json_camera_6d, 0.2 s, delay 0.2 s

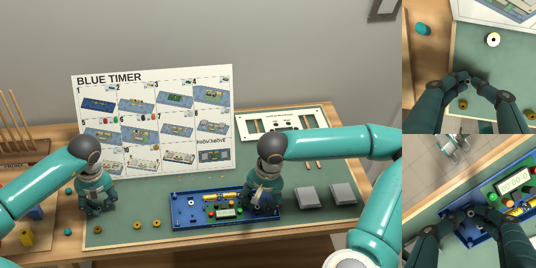R 153 186 1109, -3 66 75, -92 -31 24, 15, tips 0 -16 145, 12 17 146, -12 15 146. L -267 193 1112, -4 67 74, 97 -14 18, 4, tips 0 12 146, 12 -9 147, -12 -9 147. Base. Camera 985, 1 -67 -74
{"right": {"position": [0.153, 0.186, 1.109], "rotation": [-0.389, 0.681, -0.621, -0.921, -0.308, 0.239], "gripper": 0.015, "thumb": [0.000, -0.016, 0.145], "index": [0.012, 0.017, 0.146], "middle": [-0.012, 0.015, 0.146]}, "left": {"position": [-0.267, 0.193, 1.112], "rotation": [-0.228, -0.725, 0.650, 0.973, -0.144, 0.181], "gripper": 0.004, "thumb": [0.000, 0.012, 0.146], "index": [0.012, -0.009, 0.147], "middle": [-0.012, -0.009, 0.147]}, "base": [0.000, 0.000, 0.000]}

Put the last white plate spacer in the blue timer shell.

{"right": {"position": [0.152, 0.169, 1.090], "rotation": [-0.389, 0.681, -0.620, -0.921, -0.308, 0.239], "gripper": 0.016, "thumb": [0.000, -0.017, 0.145], "index": [0.012, 0.016, 0.147], "middle": [-0.012, 0.016, 0.146]}, "left": {"position": [-0.267, 0.193, 1.112], "rotation": [-0.228, -0.725, 0.650, 0.973, -0.144, 0.181], "gripper": 0.000, "thumb": [0.000, 0.006, 0.144], "index": [0.012, -0.005, 0.147], "middle": [-0.012, -0.005, 0.145]}, "base": [0.000, 0.000, 0.000]}
